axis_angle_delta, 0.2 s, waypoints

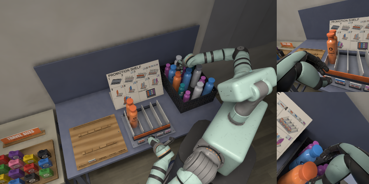R 450 -440 268, 1 0 -100, 75 -66 0, 55, tips 12 5 105, 20 72 105, 5 72 105. L 290 106 226, 8 -57 -82, -99 -16 1, 13, tips 13 -27 104, 20 -52 106, 6 -52 105. Base. Camera 48 576 1348, 38 -49 -79, -80 -60 -1

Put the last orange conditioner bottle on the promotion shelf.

right position: 0.0 0.0 -0.1; rotation: -0.02 0.02 -1.00 18.0; gripper: 5.5; thumb: 0.0 -0.1 0.0; index: 0.0 0.1 0.0
left position: 0.0 0.0 0.0; rotation: -0.81 -0.55 -0.23 0.1; gripper: 1.2; thumb: 0.0 0.0 0.0; index: 0.0 0.0 0.0; middle: 0.0 0.0 0.0
base: 0.0 0.0 0.0
